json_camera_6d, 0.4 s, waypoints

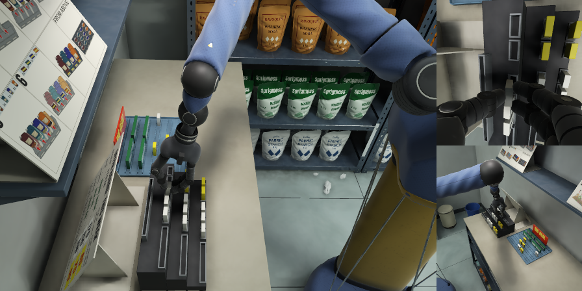R -143 113 1098, -30 75 58, 95 22 20, 8, tips 0 -16 177, 15 14 178, -15 13 179. Base. Camera 1037, 5 -71 -70
{"arm": {"position": [-0.143, 0.113, 1.098], "rotation": [-0.027, -0.619, 0.785, 0.954, 0.218, 0.205], "gripper": 0.008, "thumb": [0.000, -0.016, 0.177], "index": [0.015, 0.014, 0.178], "middle": [-0.015, 0.013, 0.179]}, "base": [0.000, 0.000, 0.000]}

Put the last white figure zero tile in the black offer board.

{"arm": {"position": [-0.138, 0.116, 1.107], "rotation": [-0.032, -0.625, 0.780, 0.949, 0.225, 0.219], "gripper": 0.000, "thumb": [0.000, -0.009, 0.174], "index": [0.015, 0.009, 0.177], "middle": [-0.015, 0.007, 0.176]}, "base": [0.000, 0.000, 0.000]}
